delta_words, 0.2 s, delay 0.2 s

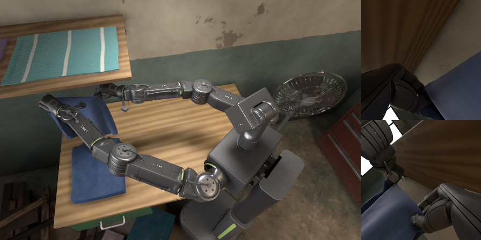R -368 766 675, -73 67 16, -65 -74 14, 1, tips 15 32 104, 17 49 107, 1 42 107, -11 39 103, -23 40 92. L -579 764 624, -64 67 38, 58 74 -34, 2, tips 18 -31 104, 17 -46 106, 7 -44 107, -11 -39 103, -23 -40 92. Base. Camera 1202, 2 82 58, 100 -2 0

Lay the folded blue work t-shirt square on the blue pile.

R right 1 down 2 away 4 cw 6 close 1t502530484i499479490m504487493r500499500l500500500 L down 4 away 1 cw 4 close 2t499470484i499518491m497513493r501501499l501500500 B500500500
